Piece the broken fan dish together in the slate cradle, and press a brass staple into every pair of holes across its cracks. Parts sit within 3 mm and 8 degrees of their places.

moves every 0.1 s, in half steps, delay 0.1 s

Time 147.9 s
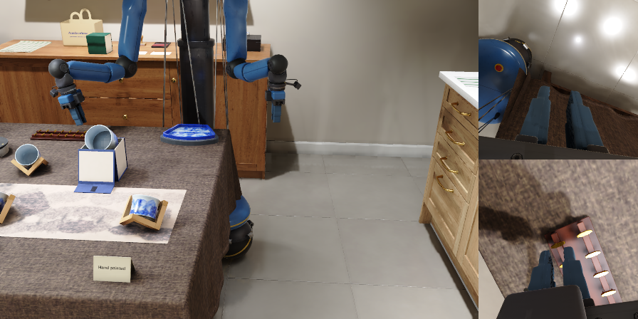C525 R342673702523597498458508410015e379629764 L541670705500600500513500401022e501632771

R504500499516578515500
R504500501513578513500
R504502499511578514500
R504506499509578514500
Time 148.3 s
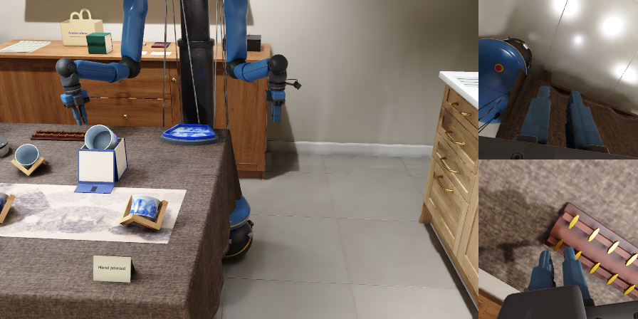C525 R343673702512599499414509450015e383630766 L541670705500600500513500401022e501632771

R506512501505576513500
R504518499503566512500
R502520500502550510500
R502512500501528506500
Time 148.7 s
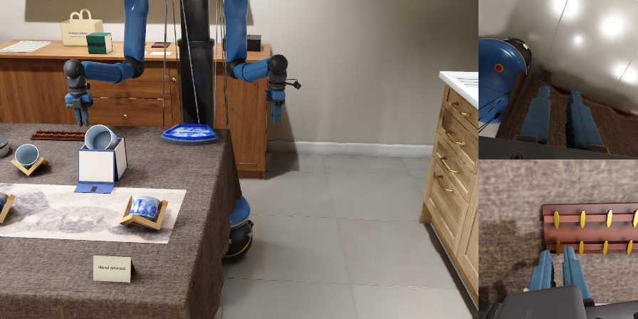C525 R344676702501600500400501501015e385630769 L541670705500600500513500401022e501632771

hold
hold
hold
hold
R498510502500502500500
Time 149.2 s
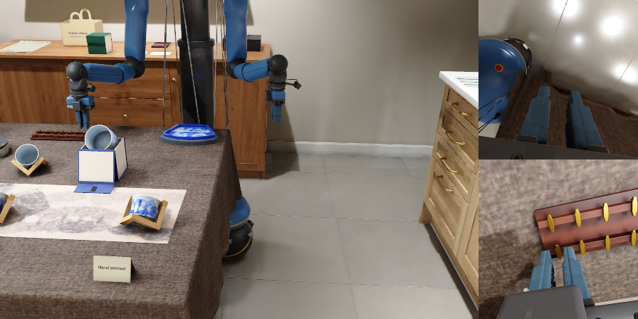C525 R344677702500600500400500508015e386631769 L541670705500600500513500401022e501632771

R499522504
R500522502500502500500
R500516500
R500508500
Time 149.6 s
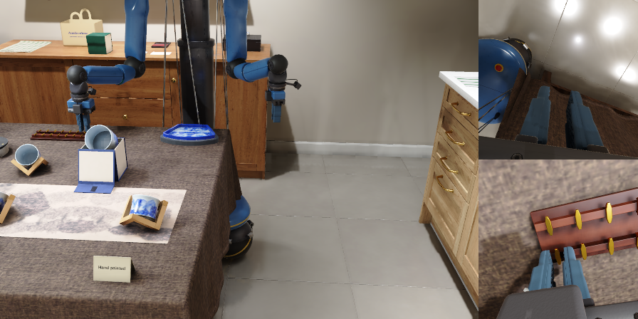C525 R344681702500600500400500510015e386631770 L541670705500600500513500401022e501632771

hold
hold
R500500500500500500485
hold
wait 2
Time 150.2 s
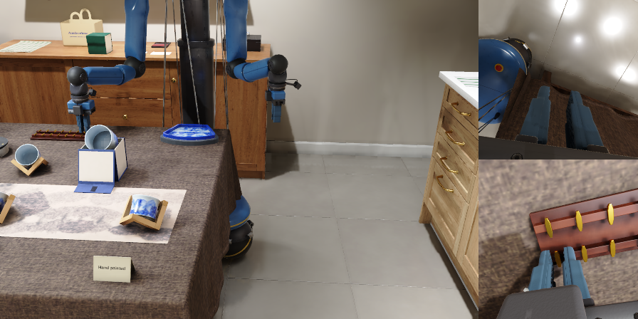C525 R344682702500600500400500510006e386631770 L541670705500600500513500401022e501632771

hold
hold
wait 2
R500484500
R506468501500498500500
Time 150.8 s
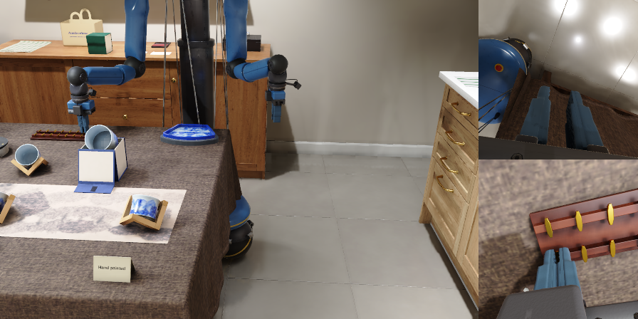C525 R344680702500600500400500510005e386631770 L541670705500600500513500401022e501632771

R531462499500484500500
R559464497500468498500
R587478495500454498500
R605492493502444500500
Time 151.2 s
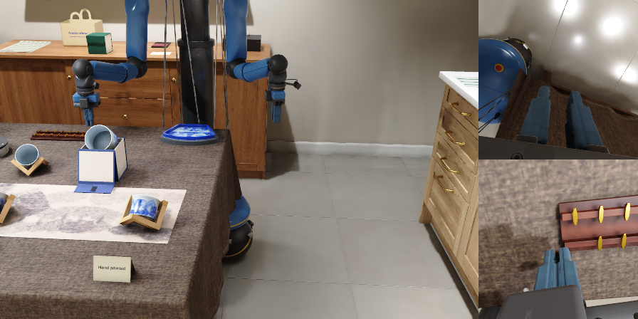C525 R356673701500600500401500488005e389631773 L541670705500600500513500401022e501632771

R613500491500440500500
R615500491500438498500
R613500493500438498500
R613500493500438498500
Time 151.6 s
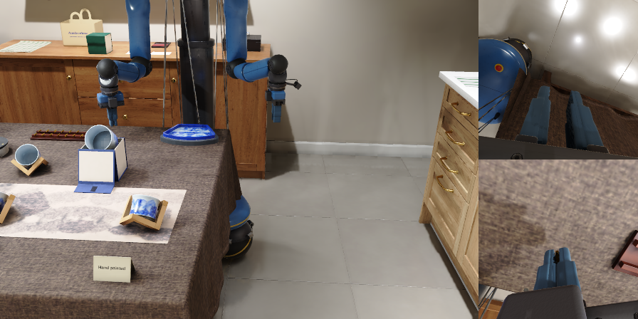C525 R381673699499600500417499444005e392631777 L541670705500600500513500401022e501632771

R613502493502438498500
R613502493502440498500
R615500491500440498500
R615500491500438498500
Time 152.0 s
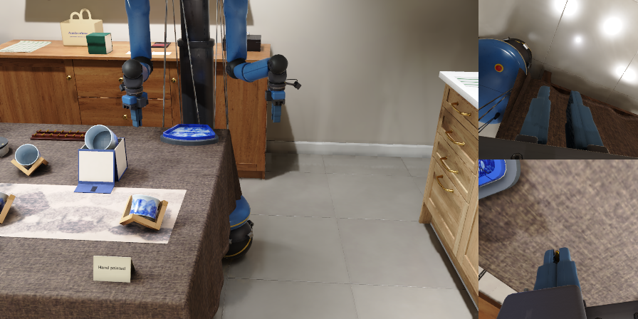C525 R406673698499600500451500413005e394631775 L541670705500600500513500401022e501632771

R615500491500438498500
R613500491500440498500
R615500493500438498500
R615500491500438498500
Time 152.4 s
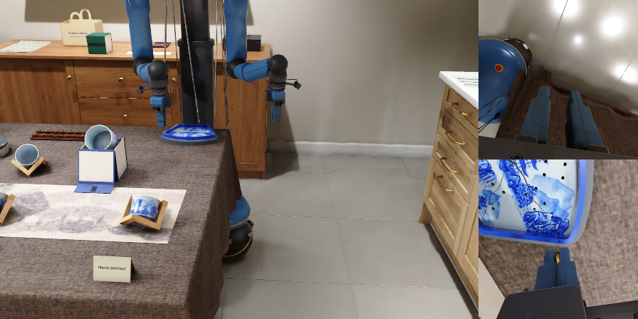C525 R431673696500600500496500400005e399630768 L541670705500600500513500401022e501632771

R615502491500438500500
R613506491500440500500
R597510493502450498500
R572512494502462498500
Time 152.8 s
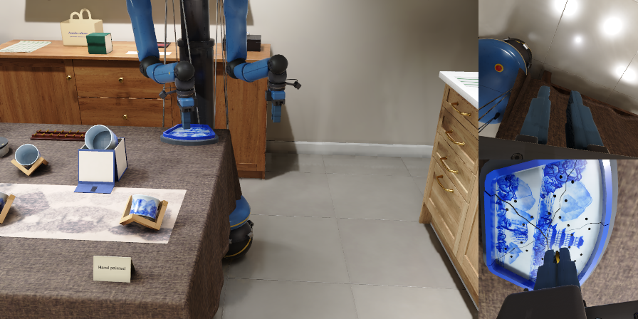C525 R452674695499600500535500406005e407628760 L541670705500600500513500401022e501632771

R540508495500478498500
hold
hold
R498500500
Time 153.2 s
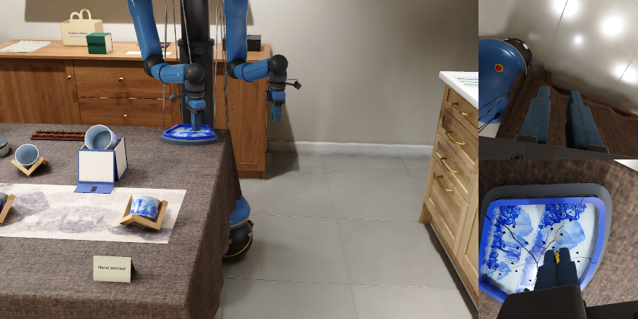C525 R460676694500600500548500412005e411626757 L541670705500600500513500401022e501632771

hold
hold
R486502491500502500500
R474504485
R479508490500502500500
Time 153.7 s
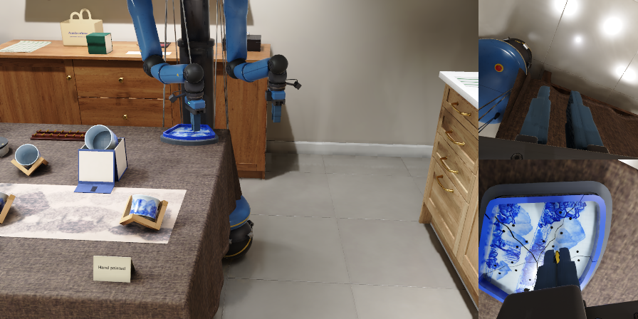C525 R458676693500600500547500412005e410627757 L541670705500600500513500401022e501632771

R493510495
R500514498
R502516500
R500512502
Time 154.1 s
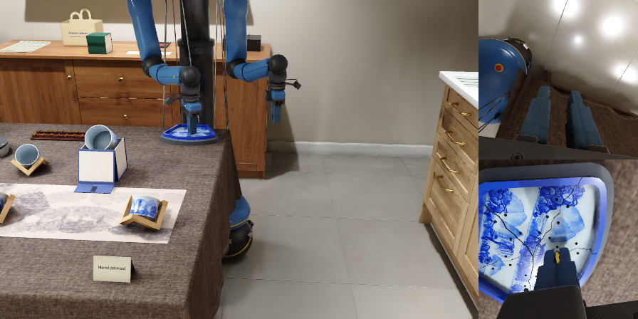C525 R456679692500600500546500411005e410627757 L541670705500600500513500401022e501632771

R500508502
R500506500
hold
hold
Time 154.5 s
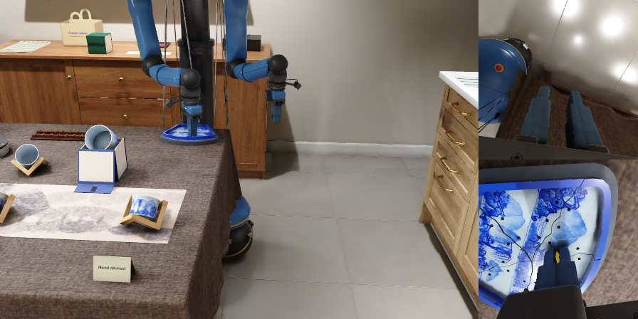C525 R456681692500600500546500411005e410627757 L541670705500600500513500401022e501632771

R500498500
hold
hold
R498500500500500500510
R500500500500500500504
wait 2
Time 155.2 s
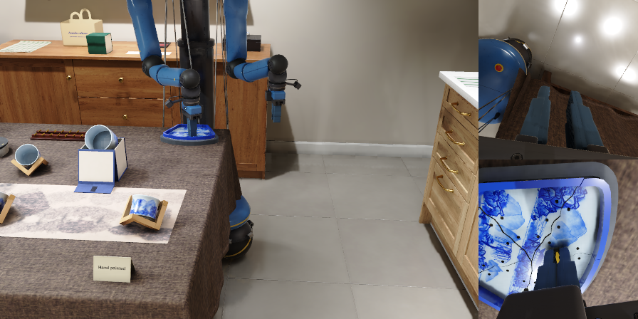C525 R456681692500600500546500411012e410627757 L541670705500600500513500401022e501632771

hold
hold
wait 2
R498492500
R498486500500500500492
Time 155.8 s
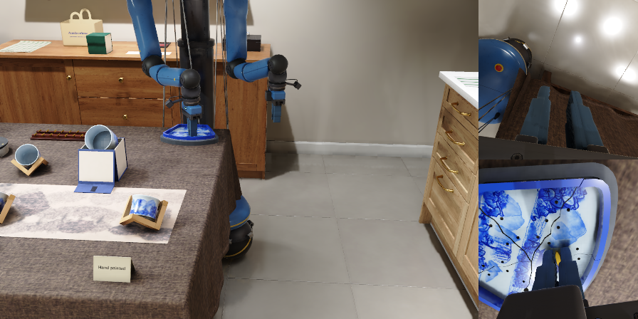C525 R456681692500600500546500411008e410627757 L541670705500600500513500401022e501632771

R500490500
hold
hold
hold
